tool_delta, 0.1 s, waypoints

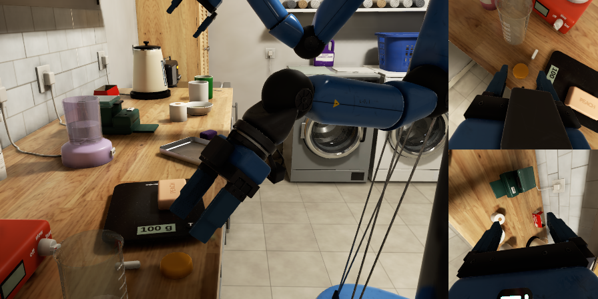R -121 13 1206, -67 74 5, -73 -67 12, 94. L -48 266 469, -62 71 -33, -47 0 88, 63. Camera 338, 0 33 94, 100 1 0

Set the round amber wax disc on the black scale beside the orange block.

R500496504500500500500 L495500504500500500500
